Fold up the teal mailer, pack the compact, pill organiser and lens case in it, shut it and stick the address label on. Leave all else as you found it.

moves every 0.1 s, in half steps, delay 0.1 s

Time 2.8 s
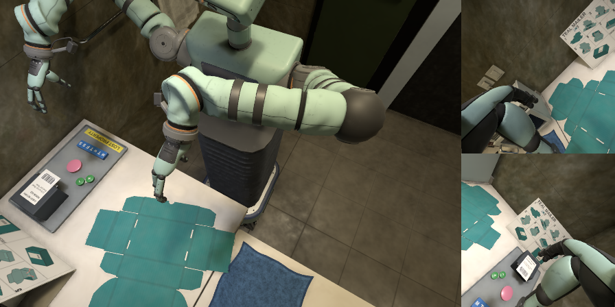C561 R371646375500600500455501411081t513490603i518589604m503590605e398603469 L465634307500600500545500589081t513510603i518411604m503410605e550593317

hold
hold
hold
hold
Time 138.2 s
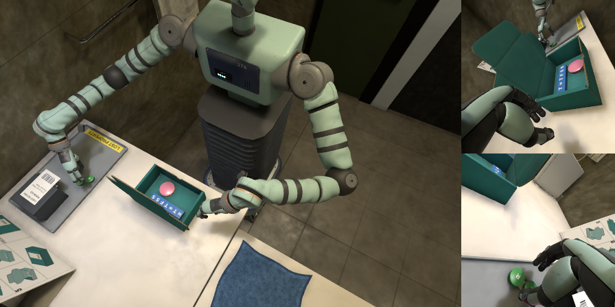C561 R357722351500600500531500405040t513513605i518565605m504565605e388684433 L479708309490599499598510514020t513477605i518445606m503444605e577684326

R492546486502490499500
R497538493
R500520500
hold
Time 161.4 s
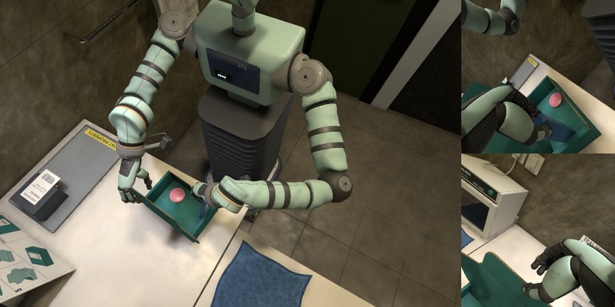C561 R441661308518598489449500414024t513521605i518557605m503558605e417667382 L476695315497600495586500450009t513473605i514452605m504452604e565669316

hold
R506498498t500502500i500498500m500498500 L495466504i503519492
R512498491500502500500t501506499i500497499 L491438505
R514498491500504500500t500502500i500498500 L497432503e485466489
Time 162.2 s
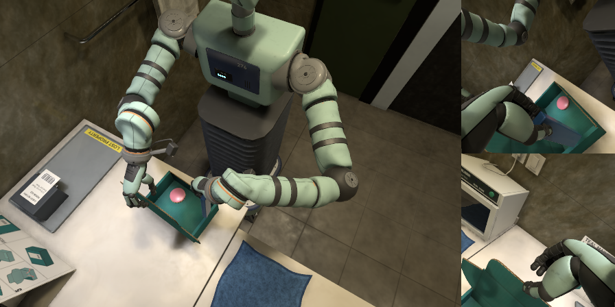C561 R445662304517598489447500415020t513523604i518555605m503556605e420665379 L479680311496600494584500446009t514472604i515450605m504451605e565660313

R514498491499504498500e496480495 L539520474499510498500
R512498491e498480494 L522542485
R512498493500502500500e502482495 L507560497
R512496493500504500500e504482494 L503566503
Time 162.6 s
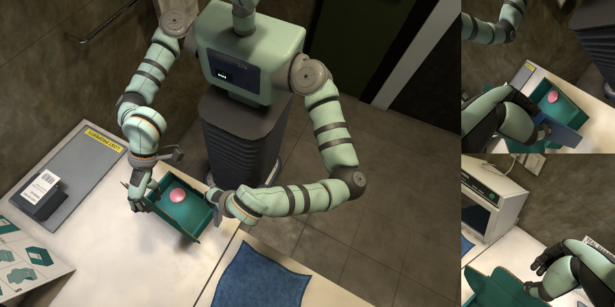C561 R448662301517598488444500417020t513523604i518555605m503556605e421662378 L487687306496600494581499442009t513472604i515450606m504451605e571663315

R512498493e504484494 L503562503
R507498497e501492497 L501536504
L500508504
L500498504t501473487i501521490
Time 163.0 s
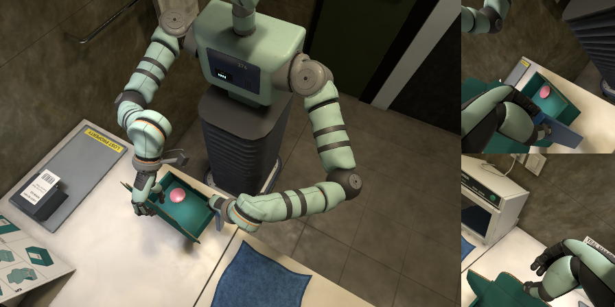C561 R450662299517598488443500418020t513523604i518555605m503556605e421658377 L487698306496600494582499442009t513472604i515450606m504451605e572670318

hold
hold
Li499519492m500510495
hold
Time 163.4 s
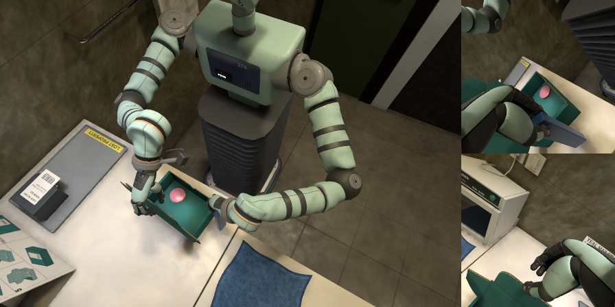C561 R450662299517598488443500418020t513523604i518555605m503556605e421659377 L487698306497600494582499442009t510472604i518451605m504449606e572671318

hold
L499496503t506473488i502521490
hold
hold
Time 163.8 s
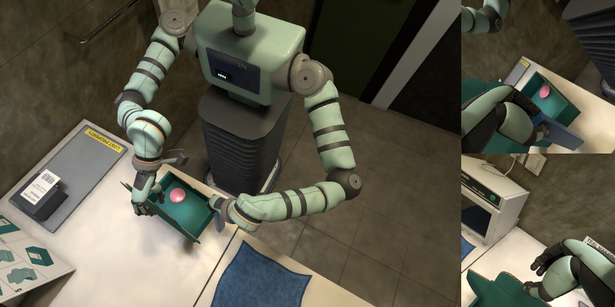C561 R450662299517598488443500418020t513523604i518555605m503556605e421659377 L487698306497600494582499442009t510472604i517451606m504449606e572670318

R500518504t500502500i500497500m500497500 Li498517492
R501540504500502500500t500503499i500498499m500499499
R501546504t501511497i500493498m501496499 L499496503
R500542504t500501500i500499500m500499500 Lt506472487i499517492m500511495
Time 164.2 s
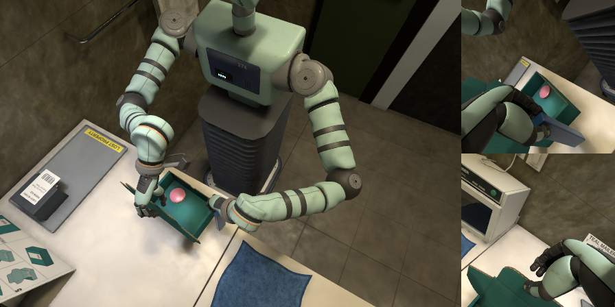C561 R450668299517598488442500418015t513526604i518553605m503554605e421662378 L487698306497600494582499442009t510472604i517452605m504449605e572670318

R500524504t501507498i500495499m500497499
R500506504t501514495i499490497m500494498
Rt500499500i500501500m500500501
Rt500503500i500499500m500499500
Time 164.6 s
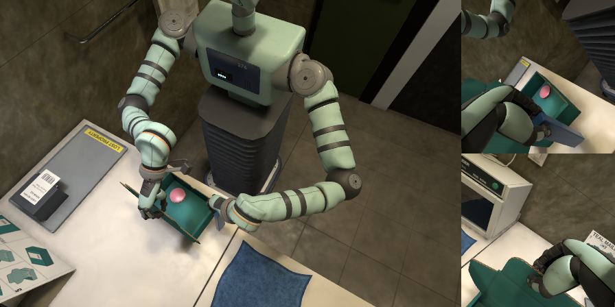C561 R450673299517598488442500418001t514535602i517547603m503550604e421666380 L487698306497600494582499442009t511472604i517451605m504450605e572670318

Rt501510496i500493497m500497499
Rt502519491i499486494m500493496
Rm500494498 Lt506472487i500519492
Ri500487495
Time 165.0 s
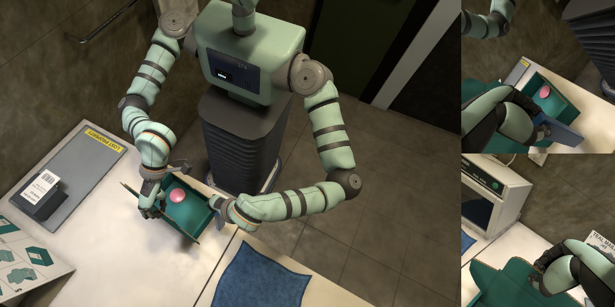C561 R450673299517598488442500418000t513536601i516547603m503548603e421666380 L487698306497600494582499442009t511472604i517451605m504450605e572670318

Rm501495499
Rt502516492i500486494
Rt502517492m501494498
hold
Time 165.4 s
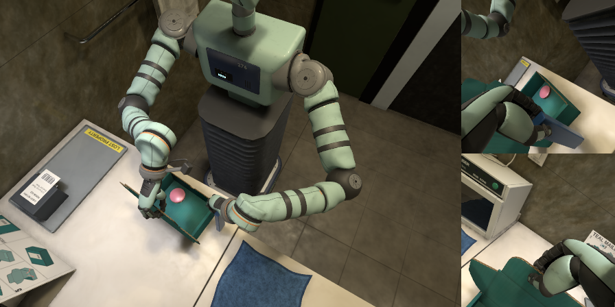C561 R450673299517598488442500418000t513536602i515546604m504547604e421666380 L487698306497600494582499442009t512472604i517451606m504450605e572670318

hold
R500494504
R500488504
R500482504t504519491i503486494
R500478504
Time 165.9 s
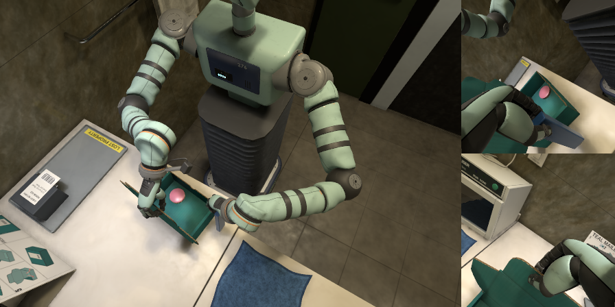C561 R450672300517598488442500418000t512536602i514546603m504546604e421665379 L487698306497600494582499442009t513472604i517451606m504450605e572670318

R499476503
R499476503t502519491i496488495m499493497
R500478504
hold
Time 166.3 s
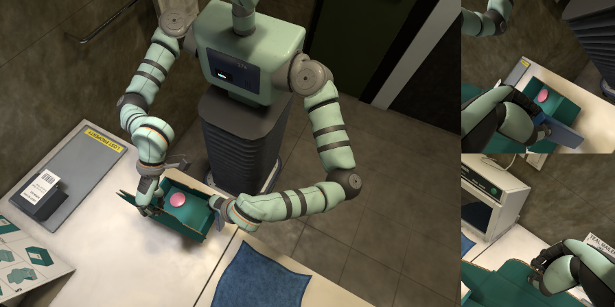C561 R450668299517598488442500418000t514535602i520545604m503547605e421663378 L487698306497600494582499442009t513472604i517451606m504450605e572670318

Rt503521490i498486493m501492496
hold
hold
R499492503502500499500
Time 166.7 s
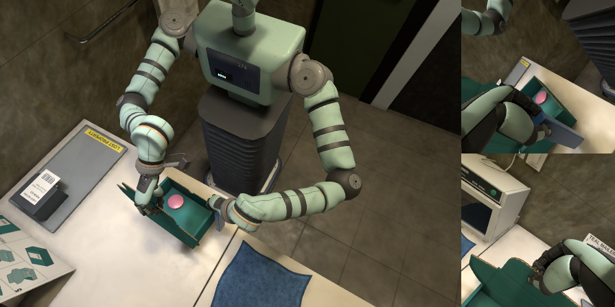C561 R450667299517598488442500418000t513536603i518545604m504546604e421662378 L487698306497600494582499442009t513472604i517451606m504450605e572670318

R499490503506502500500
R501490504508502499500
R501492504506500500500
R499490503507500502500
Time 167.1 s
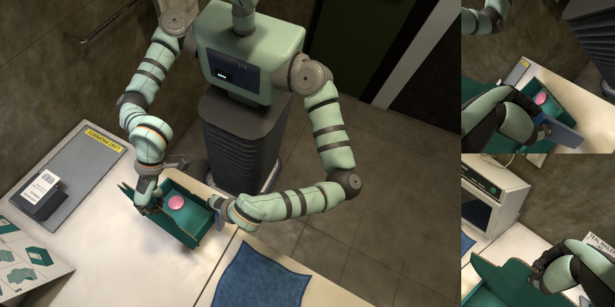C561 R450666299518598492441504419000t513535603i518545604m504546604e422660377 L487698306497600494582499442009t513472604i517451606m504450605e572670318

R499490503509500501500e500474494
R500492504508500499500e496470495
R499490503506500500500e499474496
R499488503506500500500
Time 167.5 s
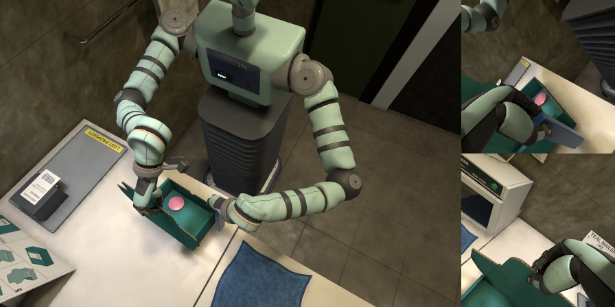C561 R450665299517598498441509419000t513535603i518545604m504546604e422655376 L487698306497600494582499442009t513472604i517451606m504450605e572670318

R500490504508500499500
hold
hold
hold
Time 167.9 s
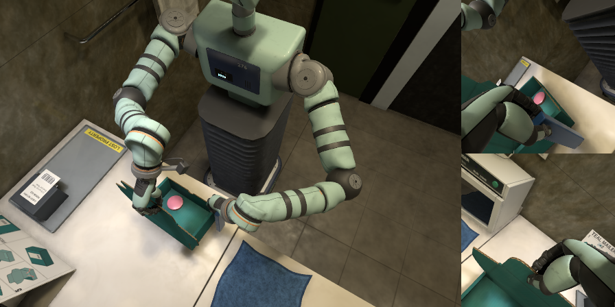C561 R450664299517598502442512420000t513535603i518545604m504546604e423652375 L487698306497600494582499442009t513472604i517451606m504450605e572670318

hold
Rt504522489i499486494
R498496505
hold
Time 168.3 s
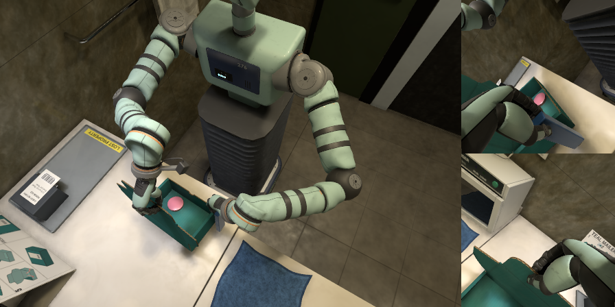C561 R450664299517598502442512420000t513535603i515545604m504546604e423652375 L487698306497600494582499442009t513472604i517451606m504450605e572670318

hold
hold
R500506504496500501500
R500514504492500501500
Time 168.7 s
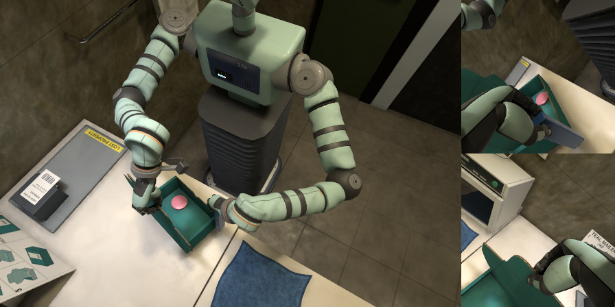C561 R450664299517598502442512420000t513535603i514545604m504545604e423652375 L487698306497600494582499442009t513472604i517451606m504450605e572670318

R498518507491500499500
R498518507491500499500
R500518504491500499500
R500518504491500499500t504523488i502485493m500495498
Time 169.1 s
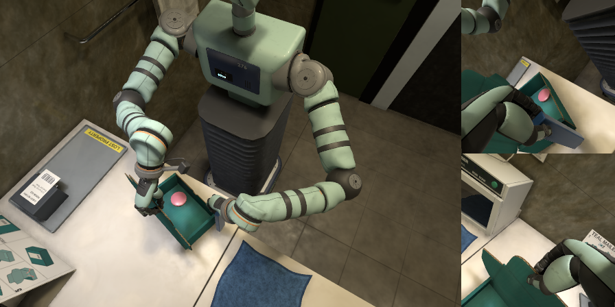C561 R450669300517598495442506419000t513535603i514545604m504545604e420658377 L487698306497600494582499442009t513472604i517451606m504450605e572670318

R500518504490500502500
R500516504490500502500t502517492i501488495m500496499
R500508504t500506498i497495498m500498499
R500502504t498499500i495501500m500500499
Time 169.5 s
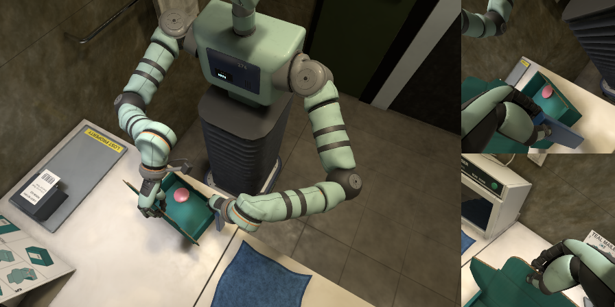C561 R450673299517598488441500419000t515535603i519545605m504545604e419663380 L487698306497600494582499442009t513472604i517451606m504450605e572670318

Rt498499500i497501500m500501499
Rt499498500i498502500m500502500
Rt499498500i499503500m500502500
Rt499494500i499506500m500506501
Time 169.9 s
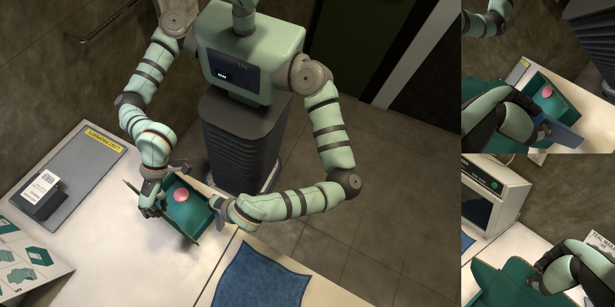C561 R450674300517598488442500419002t514532604i515547605m504547604e418663380 L487698306497600494582499442009t513472604i517451606m504450605e572670318

Rt499489500i500510500m500510501
Ri502509500m500509501
Rt500493501
Rm500503500
